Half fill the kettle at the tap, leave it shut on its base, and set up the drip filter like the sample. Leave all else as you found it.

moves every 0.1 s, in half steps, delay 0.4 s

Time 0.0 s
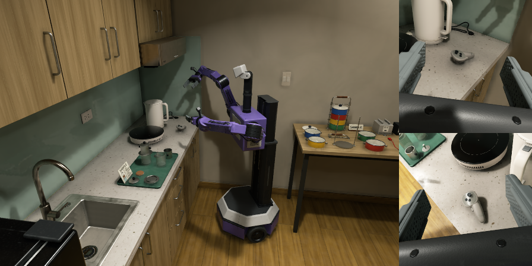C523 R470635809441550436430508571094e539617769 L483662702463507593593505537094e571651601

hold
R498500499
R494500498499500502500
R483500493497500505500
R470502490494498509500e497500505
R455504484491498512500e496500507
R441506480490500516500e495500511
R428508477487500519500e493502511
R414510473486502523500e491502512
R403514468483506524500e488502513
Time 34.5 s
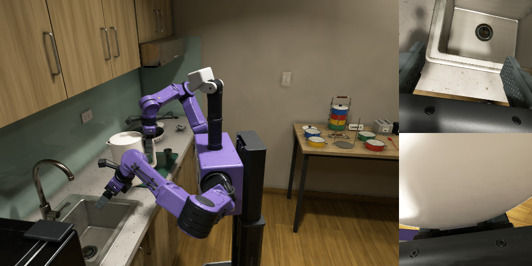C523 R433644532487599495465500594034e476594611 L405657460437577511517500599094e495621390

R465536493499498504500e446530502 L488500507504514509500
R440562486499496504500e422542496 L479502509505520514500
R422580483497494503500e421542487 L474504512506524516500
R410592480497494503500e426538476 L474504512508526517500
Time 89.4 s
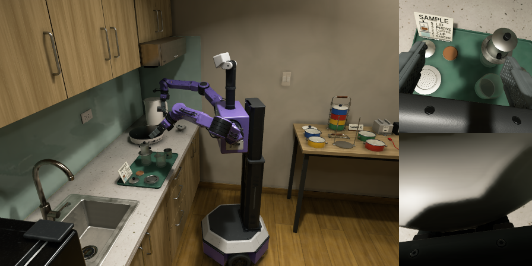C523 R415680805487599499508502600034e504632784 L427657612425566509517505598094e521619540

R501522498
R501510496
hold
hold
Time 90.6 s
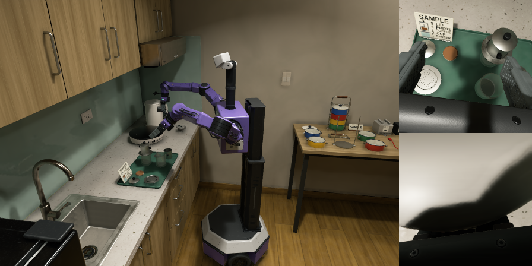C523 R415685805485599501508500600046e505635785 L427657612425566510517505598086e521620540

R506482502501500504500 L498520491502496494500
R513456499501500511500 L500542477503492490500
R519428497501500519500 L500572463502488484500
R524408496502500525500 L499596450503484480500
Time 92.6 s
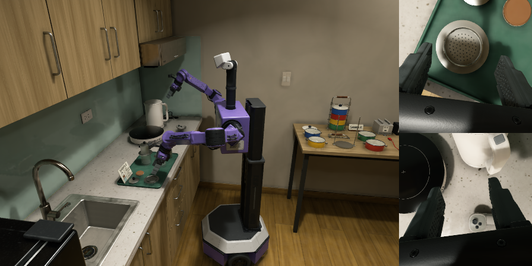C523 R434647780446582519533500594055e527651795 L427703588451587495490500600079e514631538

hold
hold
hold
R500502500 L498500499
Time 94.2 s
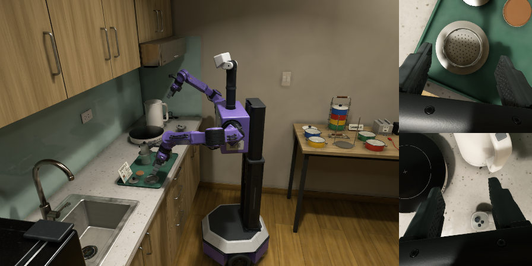C523 R434647780446582519533500594055e527651795 L427704588451587495490500600079e514631538

L470560494
L472554495
L481536495
L490520497
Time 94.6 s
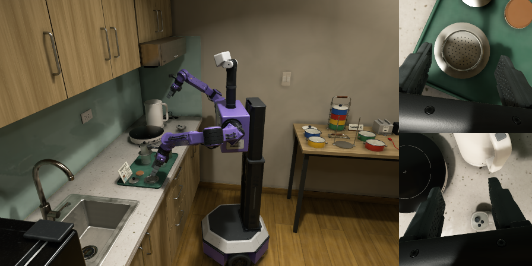C523 R434647780446582519533500594055e527651795 L424708588451587495490500600079e509631539

hold
L500502500
hold
hold
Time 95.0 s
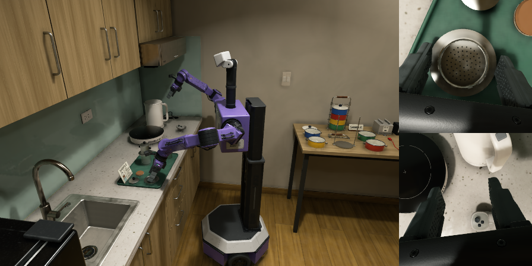C523 R434647780446582519533500594055e527651795 L420717587451587495490500600079e505633541

hold
hold
hold
hold
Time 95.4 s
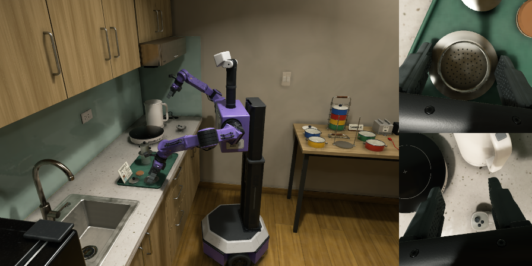C523 R434647780446582519533500594055e527651795 L420717587451587495490500600079e505633541

hold
hold
hold
L500500500500500500496
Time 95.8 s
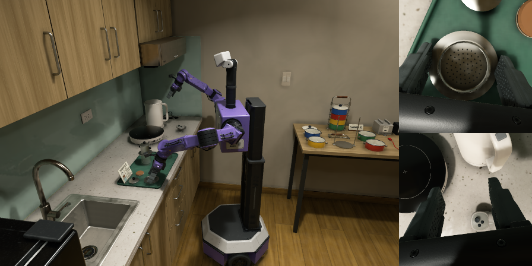C523 R434647780446582519533500594055e527651795 L420717587451587495490500600079e505633541

hold
L500500500500500500496
hold
L500500500500500500496
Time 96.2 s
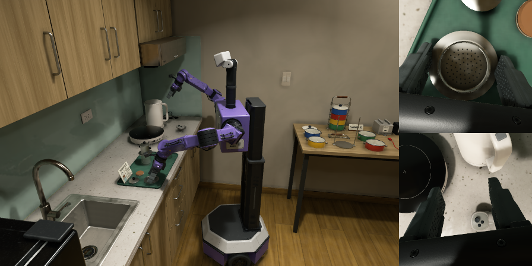C523 R434647780446582519533500594055e527651795 L420717587451587495490500600079e505633541

hold
L500500500500500500496
hold
L500500500500500500496
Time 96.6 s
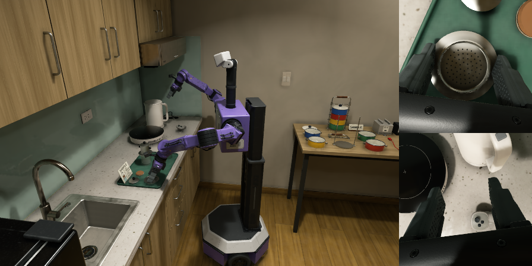C523 R434647780446582519533500594055e527651795 L420717587451587495490500600068e505633541

hold
L500494500500500500496
L500472500
L503444505
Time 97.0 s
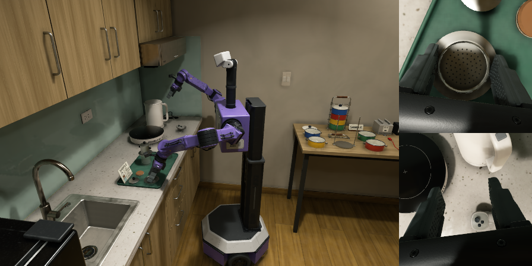C523 R434647780446582519533500594055e527651795 L420717587451587495490500600065e505633541

L507412519500500500505
L515392535500502500500
L526384559500504500500
L534394582500506500500
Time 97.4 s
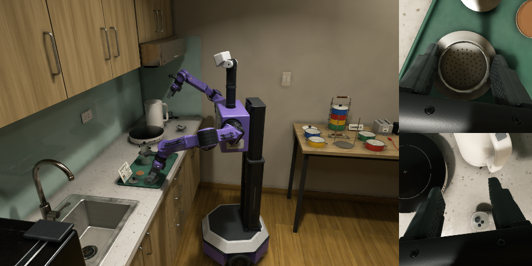C523 R434647780446582519533500594055e527651795 L420714587451587495490500600065e506632541

L542420604500508500500
L550450621500510500500
L556476633501512498500
L557490635500512500500
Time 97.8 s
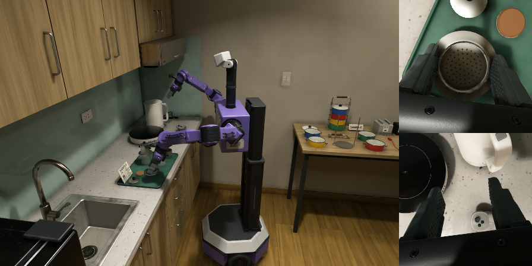C523 R434647780446582519533500594055e527651795 L422700593450587496491500600065e509625542

L557496635500512500500
L551502625502510501500
L539512603502508499500
L522520574502506499500
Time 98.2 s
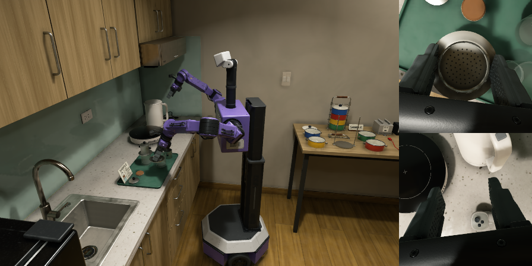C523 R434647780446582519533500594055e527651795 L430691611450587498496500600065e504619549

L510518542
hold
hold
hold
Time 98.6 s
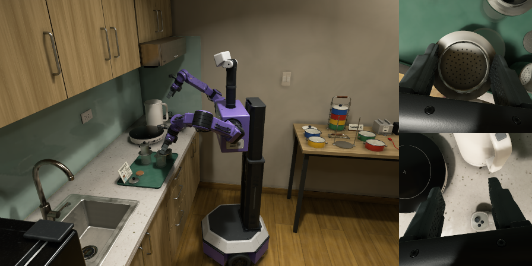C523 R434647780446582519533500594055e527651795 L437692630451587500501500600065e497615558

hold
hold
hold
hold
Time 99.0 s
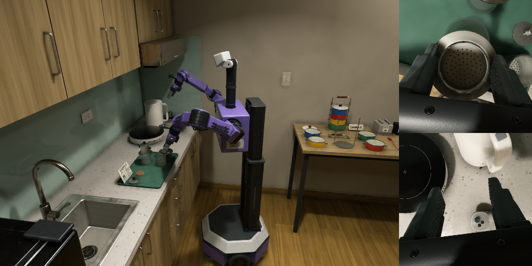C523 R434647780446582519533500594055e527651795 L438694633451587501502500600065e495616560

hold
L481502501
L462506502
L448510503
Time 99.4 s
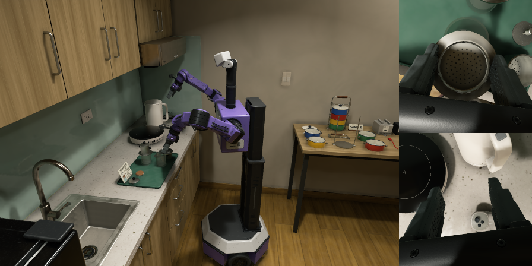C523 R434647780446582519533500594055e527651795 L438694633451587501502500600065e495616560

L446514502
L461514500
L477516500
L492518500
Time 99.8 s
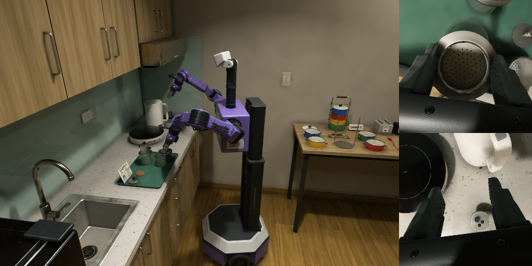C523 R434647780446582519533500594055e527651795 L435694633451587501502500600065e494616561

L498518499
L500516500
hold
hold
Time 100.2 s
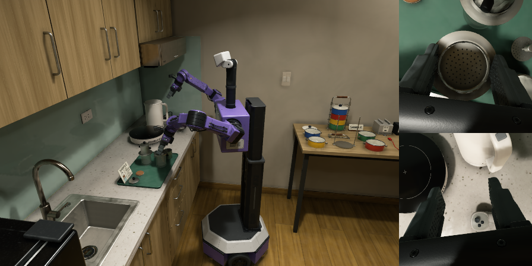C523 R434647780446582519533500594055e527651795 L429697633451587501502500600065e491618563

hold
hold
L500502500500500500500
hold
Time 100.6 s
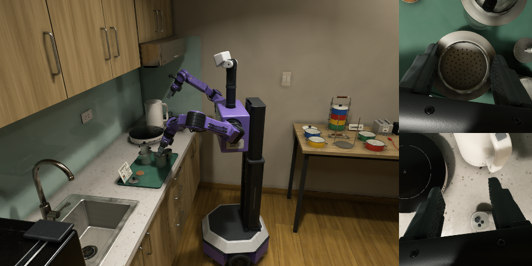C523 R434647780446582519533500594055e527651795 L428699633451587501502500600065e491619563

hold
hold
hold
L500502500500500500510
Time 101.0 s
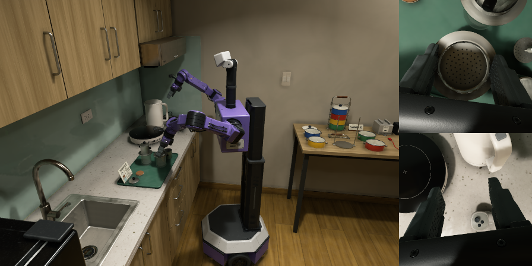C523 R434647780446582519533500594055e527651795 L428699633451587501502500600065e490619563

L500502500500500500509
hold
hold
L500496500
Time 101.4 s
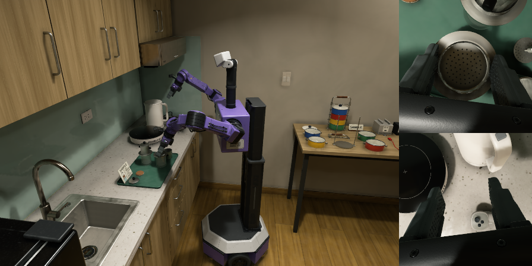C523 R434647780446582519533500594055e527651795 L428699633450587501502500600065e490619563

L500474500
L504452507500504500500
L523450537500514500500
L545466572500528500500
